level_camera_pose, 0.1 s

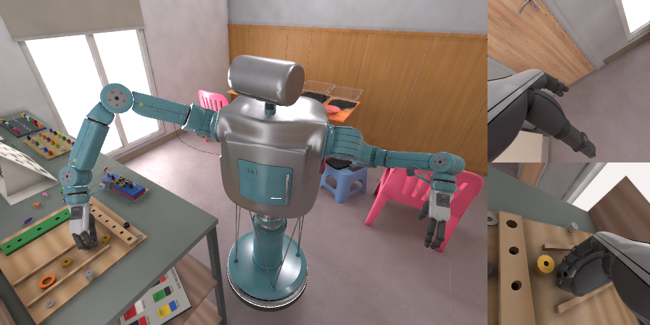R -510 652 515, 0 100 0, 17 0 -99, 10, tips 15 32 124, 24 57 125, 7 58 125. L 579 627 527, 0 100 0, 33 0 95, 96, tips 15 12 123, 21 -106 124, 4 -106 125. Base. Camera 676, -1 56 83, 100 1 0
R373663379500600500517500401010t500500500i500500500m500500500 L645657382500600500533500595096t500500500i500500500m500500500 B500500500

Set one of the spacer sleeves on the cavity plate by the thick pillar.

R373660379500600500517500401000t501509497i499496499m500496498
